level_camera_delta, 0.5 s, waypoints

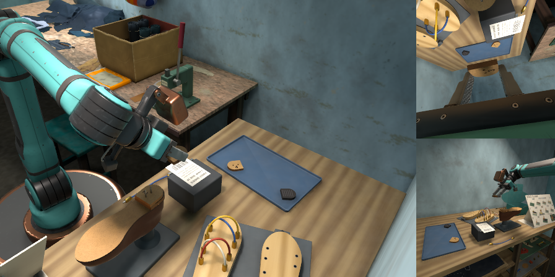R -61 478 606, 50 71 49, -71 1 70, 46. Camera 743, 2 59 81, 100 -3 0

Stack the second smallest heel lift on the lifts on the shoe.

R444551468500482501490
